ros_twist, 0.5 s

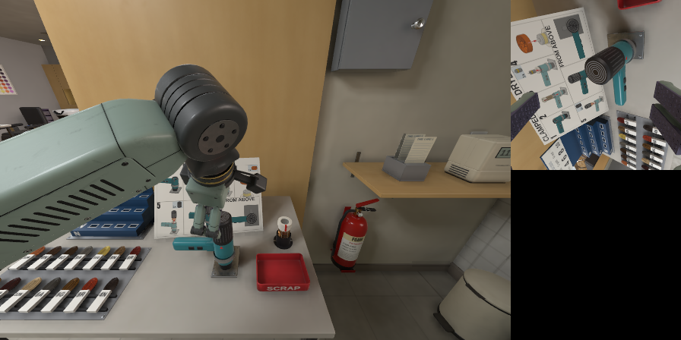R 567 21 1093, 56 4 -83, -80 28 -53, 120. Camera 247 -14 1317, 90 -13 -42, -15 -99 0

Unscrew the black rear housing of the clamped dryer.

twist: {linear: {x: 0.065, y: 0.006, z: -0.042}, angular: {x: 0.12, y: 0.44, z: -0.27}}
gripper: {position: 0.101}
